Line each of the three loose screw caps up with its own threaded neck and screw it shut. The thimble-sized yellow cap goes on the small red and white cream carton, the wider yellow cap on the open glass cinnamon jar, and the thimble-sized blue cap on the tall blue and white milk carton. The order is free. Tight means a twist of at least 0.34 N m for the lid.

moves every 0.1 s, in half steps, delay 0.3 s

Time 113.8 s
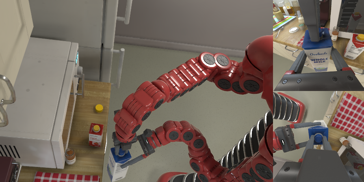C554 R518774373501600499401501484026e553709408 L516788372417543465461501592064e606789376

R502498502502632502500e497494496 Le497498505
R502498502502632502500e498486498 Le497498505
R502498502502632502500
R502496502502632502500
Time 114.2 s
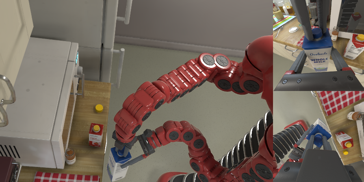C554 R519774373501600499421501562026e554710408 L516789372417543465461501592064e606789376

R502498502502632502500
R502498502504632499500e497496494 Le496500501
R502498502504632499500e495486495 Le496500503
R502498502504632499500
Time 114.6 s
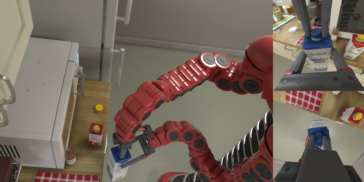C554 R518774373500600499492501600026e554709408 L516788372417544465461500592064e606789376

R502498502502632500500
R504498501502632500500e499504494 Le496500501
R504498501502630500500e497490496 Le496500501
R504498501502626500500
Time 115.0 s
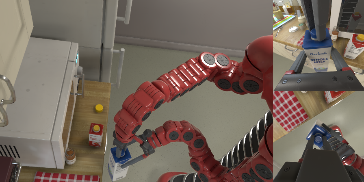C554 R518775373500600499567501574026e553709408 L516789372417544465461501592064e606789376

R504498501502604500500
R504498501502576500500
R504498501502542500500
hold
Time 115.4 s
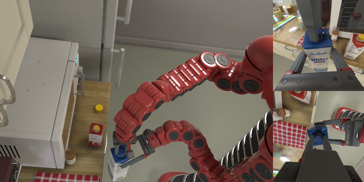C554 R518775373500600499600500503026e554709408 L516789372417544465461501592064e606789376

hold
R502496502
hold
hold
